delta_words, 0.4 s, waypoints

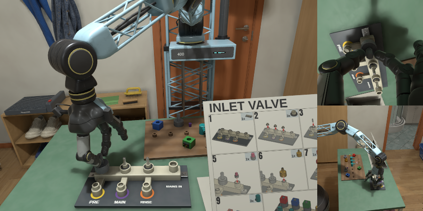R -187 366 485, 3 100 6, 29 -7 95, 18, tips 0 -23 176, 30 99 175, 0 19 178, -30 97 175. Base. Camera 458, -2 42 91, 100 6 0

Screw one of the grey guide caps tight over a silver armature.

R left 1 up 1 ccw 30 open 2t500500500i500524483m500501500r500527483 B500500500
